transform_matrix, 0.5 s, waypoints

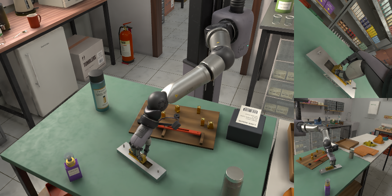R 250 -755 48, 0 -3 -100, 10 -99 3, 5, tips 13 25 104, 13 49 106, 6 37 55, -8 35 49. Base. Camera 752 -1101 749, -64 49 -59, 63 77 -5
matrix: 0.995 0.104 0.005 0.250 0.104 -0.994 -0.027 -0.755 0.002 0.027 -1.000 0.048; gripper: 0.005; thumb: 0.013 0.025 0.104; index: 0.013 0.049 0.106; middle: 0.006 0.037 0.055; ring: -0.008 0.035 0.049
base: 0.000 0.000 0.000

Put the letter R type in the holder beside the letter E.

matrix: 0.994 0.109 0.003 0.250 0.109 -0.994 -0.022 -0.755 0.001 0.023 -1.000 0.039; gripper: 0.000; thumb: 0.013 0.033 0.102; index: 0.014 0.042 0.103
